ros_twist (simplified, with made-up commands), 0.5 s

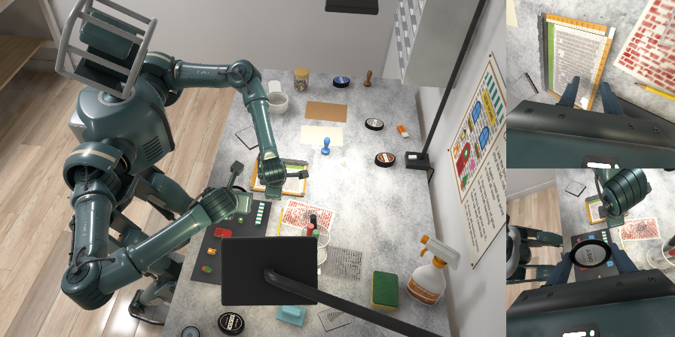R 393 -177 212, -1 70 -71, 100 0 -1, 69. L 475 29 28, 0 47 -88, 1 -88 -47, 40. Base. Camera 590 -864 1086, -14 67 -73, 98 19 -2

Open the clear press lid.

right_twist: {linear: {x: 0.000, y: 0.000, z: 0.000}, angular: {x: 0.00, y: 0.00, z: 0.00}}
right_gripper: {position: 0.062}
left_twist: {linear: {x: 0.000, y: 0.013, z: 0.003}, angular: {x: 0.00, y: 0.00, z: 0.00}}
left_gripper: {position: 0.040}
cmd_vel: {linear: {x: 0.000, y: 0.000}, angular: {z: 0.000}}
